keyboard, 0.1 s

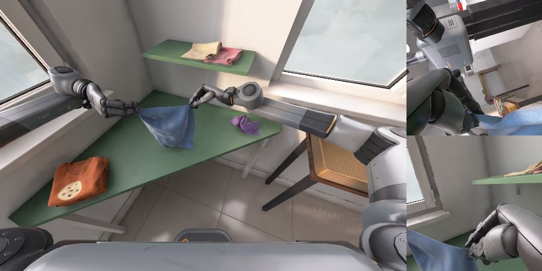R -40 341 444, -79 59 -17, -38 -24 89, 0, tips 15 45 124, 24 53 125, 6 53 126, -13 48 121. L -243 308 369, 88 38 28, -33 7 94, 0, tips 10 -42 122, 23 -44 123, 6 -53 128, -13 -48 121. Base. Head 0 50. Camera 1398, 0 77 64, 100 0 0

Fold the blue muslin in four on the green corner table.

R> a1 r2 w1 i2 e1 l1 L> a1 f6 w2 i2 l1
